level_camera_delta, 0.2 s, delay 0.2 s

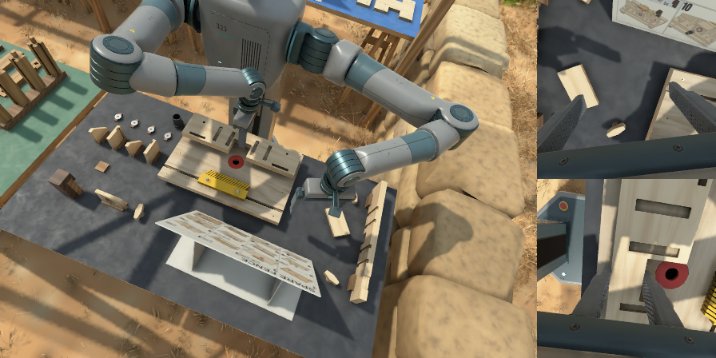R 25 856 628, 0 100 0, -35 0 -94, 46. L 247 806 340, 0 100 0, -100 0 -3, 128. Base. Camera 1748, 11 87 48, 99 -13 0

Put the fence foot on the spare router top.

R501522500500500500490 L500500500 B500500500
